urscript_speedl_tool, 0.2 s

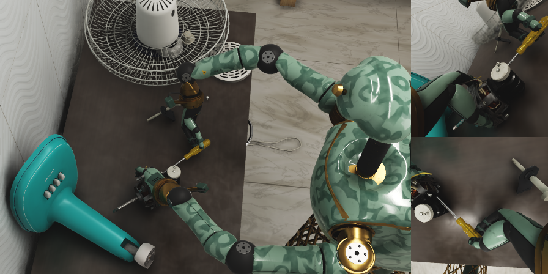R 31 1567 884, 42 39 -82, -30 91 28, 10, tips 14 27 105, 16 50 106, 4 49 105. L -88 1567 762, -12 99 12, 61 17 -78, 71, tips 4 1 104, 19 -84 106, 3 -81 105. Camera 1615, 3 86 50, 100 -3 0

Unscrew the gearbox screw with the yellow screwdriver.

speedl(in_tool([0.012, 0.004, 0.002, -0.29, -0.03, -0.02]), a=5) # right
rq_move(253) # right
set_thumb([0.000, 0.000, 0.000]) # right
set_index([0.000, 0.000, 0.000]) # right
set_middle([0.000, 0.000, 0.000]) # right
speedl(in_tool([0.000, 0.000, 0.000, 0.00, 0.00, 0.00]), a=5) # left
rq_move(78) # left
set_thumb([0.000, 0.000, 0.000]) # left
set_index([0.000, 0.000, 0.000]) # left
set_middle([0.000, 0.000, 0.000]) # left
